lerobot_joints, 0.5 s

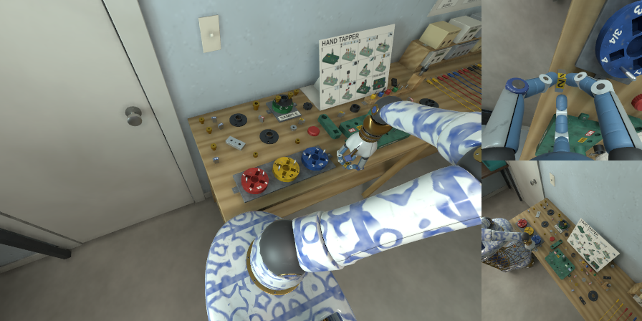R joints 111 45 65 108 -48 59 -17, 252 -399 57, 0 -1 -100, 99 -16 1, 23, tips 0 -14 147, 10 8 147, -28 16 146. Torso joints 521. Base. Head -22 55. Camera 7 124 674, 53 -21 -82, -37 -93 0
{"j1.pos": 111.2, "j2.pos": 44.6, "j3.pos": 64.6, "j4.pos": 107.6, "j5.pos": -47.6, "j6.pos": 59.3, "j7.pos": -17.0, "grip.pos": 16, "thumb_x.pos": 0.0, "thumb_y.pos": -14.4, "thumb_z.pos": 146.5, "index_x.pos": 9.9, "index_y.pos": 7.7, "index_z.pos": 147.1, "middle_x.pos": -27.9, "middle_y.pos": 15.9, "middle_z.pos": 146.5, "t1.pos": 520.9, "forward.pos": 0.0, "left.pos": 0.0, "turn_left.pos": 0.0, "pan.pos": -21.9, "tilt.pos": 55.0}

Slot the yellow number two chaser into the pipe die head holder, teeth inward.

{"j1.pos": 108.7, "j2.pos": 30.1, "j3.pos": 64.8, "j4.pos": 111.2, "j5.pos": -32.9, "j6.pos": 58.9, "j7.pos": 17.9, "grip.pos": 6, "thumb_x.pos": 0.0, "thumb_y.pos": -10.3, "thumb_z.pos": 144.8, "index_x.pos": 5.6, "index_y.pos": 3.1, "index_z.pos": 144.6, "middle_x.pos": -28.2, "middle_y.pos": 16.0, "middle_z.pos": 146.5, "t1.pos": 520.6, "forward.pos": 0.0, "left.pos": 0.1, "turn_left.pos": 0.0, "pan.pos": -21.9, "tilt.pos": 55.0}
